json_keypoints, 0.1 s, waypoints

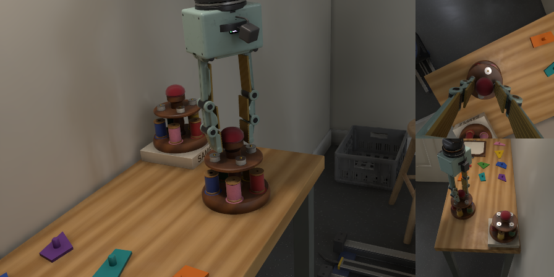R 766 -574 139, 0 0 -100, 84 -55 0, 56. Camera 1490 -179 487, -78 -48 -39, -49 87 -9
{"arm": {"points": [765.7, -574.4, 259.3, 733.7, -553.6, 139.3, 797.5, -595.2, 139.2]}}

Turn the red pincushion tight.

{"arm": {"points": [765.7, -573.9, 259.2, 728.4, -566.0, 139.2, 802.9, -581.9, 139.2]}}
